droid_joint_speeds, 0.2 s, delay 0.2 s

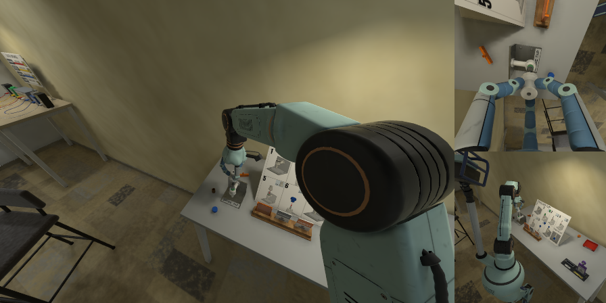R joints -29 26 80 -4 66 -112, 478 260 187, 0 1 -100, -79 62 1, 21, tips 0 -20 146, 14 8 146, -17 9 146. Torso joints 267. Base. Camera 57 223 666, 76 11 -65, 15 -99 0

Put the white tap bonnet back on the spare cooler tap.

[0.01, 0.08, 0.17, -0.01, -0.24, 0.01, 0.95, 0.000, 0.000, 0.000, 0.003, -0.005, 0.004, 0.000, 0.000, 0.000, 0.000, 0.000, 0.000, 0.00]
